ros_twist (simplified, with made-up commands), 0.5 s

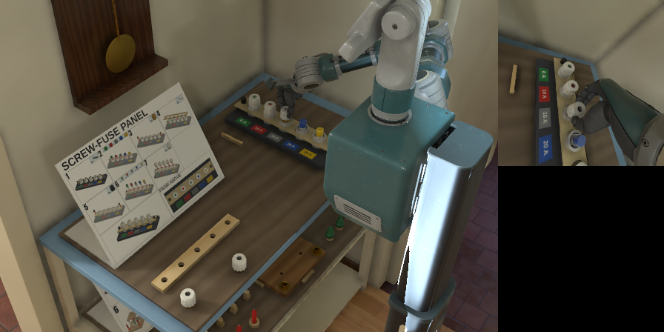R 533 -376 105, 0 0 -100, 82 -57 0, 27, tips 16 25 124, 24 68 125, 6 66 125, -10 42 56, -22 42 50. Base. Camera -354 931 1309, 46 -58 -67, -79 -62 0

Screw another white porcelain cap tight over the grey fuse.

twist: {linear: {x: -0.001, y: 0.002, z: -0.002}, angular: {x: -0.01, y: 0.00, z: -1.90}}
gripper: {position: 0.012}
thumb: {thumb_x: 0.000, thumb_y: 0.002, thumb_z: -0.001}
index: {index_x: 0.000, index_y: 0.000, index_z: 0.000}
middle: {middle_x: 0.001, middle_y: 0.003, middle_z: 0.002}
ring: {ring_x: 0.000, ring_y: 0.000, ring_z: 0.000}
little: {little_x: 0.000, little_y: 0.000, little_z: 0.000}
cmd_vel: {linear: {x: 0.000, y: 0.000}, angular: {z: 0.000}}
